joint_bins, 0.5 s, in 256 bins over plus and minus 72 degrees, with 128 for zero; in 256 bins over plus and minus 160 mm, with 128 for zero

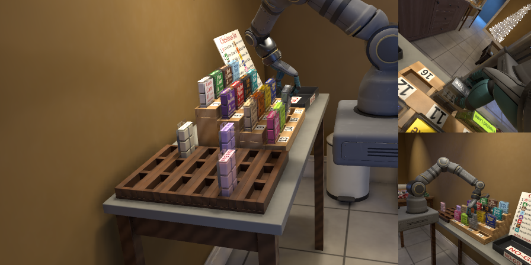R joints -3 46 -47 95 11 74 139, 346 -263 914, 12 -9 -99, -99 4 -12, 20, tips 12 23 104, 17 56 105, 3 57 105. Torso joints 572. Base. Camera 132 1093 1259, 35 -88 -32, -94 -34 -10

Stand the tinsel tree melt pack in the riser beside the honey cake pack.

130 132 130 125 129 130 128 17 128 128 128 128 128 128 128 128 128 128 128 128 128
